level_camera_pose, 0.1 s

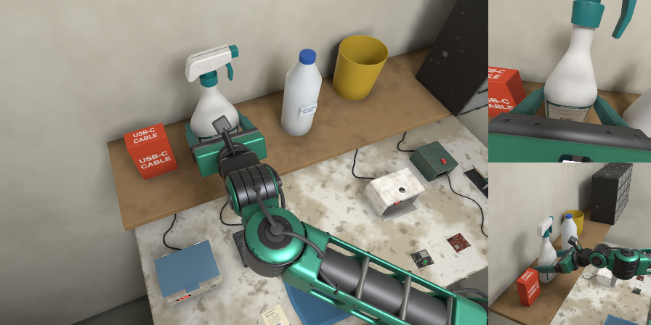R -80 546 470, -30 42 86, 94 0 33, 103. Camera 1917, -2 83 55, 100 2 0
R480636368470542586594500533103

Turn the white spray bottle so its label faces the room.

R480637367470542586594500533128
